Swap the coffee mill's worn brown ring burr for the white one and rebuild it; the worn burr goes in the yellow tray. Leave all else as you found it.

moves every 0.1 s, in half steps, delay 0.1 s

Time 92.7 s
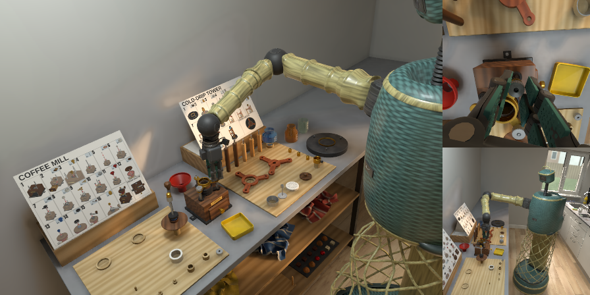C531 R473700522500600500542500409023e550617611

hold
hold
R500498500500512500508
R500498500500528500500
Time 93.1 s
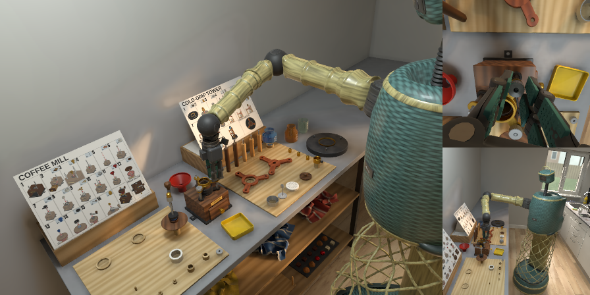C531 R473700522500600500544500410023e550618611

R500500500500558500500
R502500498500586500500e498502498
R502498498500600502500
R500500498500602502500e500500500
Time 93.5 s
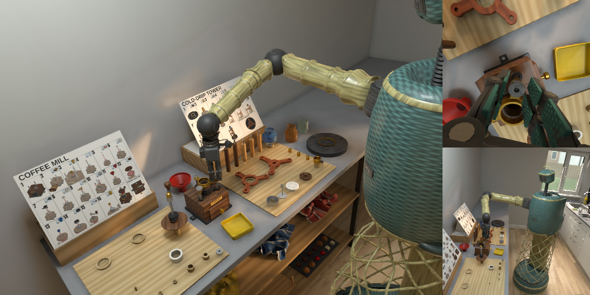C531 R473700522500600500496500400031e550617611

R500500498500602500500
R500500498498602500500e500502500
R500498498500602502500
R502498500500600502500e500504500
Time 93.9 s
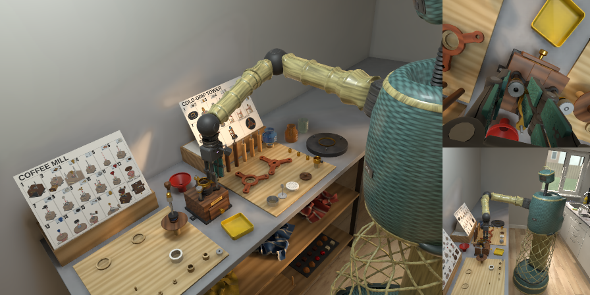C531 R473700522500600500428500431031e550617611

R502498500500602500500
R500500500498602500500e500504500
R500500498500602502500
R500500498500602502500e500500500
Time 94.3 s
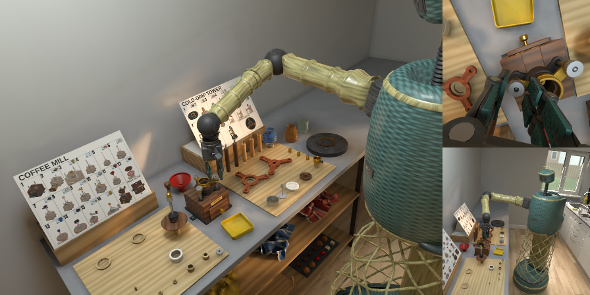C531 R473700522500600500400500499031e550617611

R502500498500600500500
R500498500498600500500e502500502
R500498500498602500500
R500500500500602500500e498500498
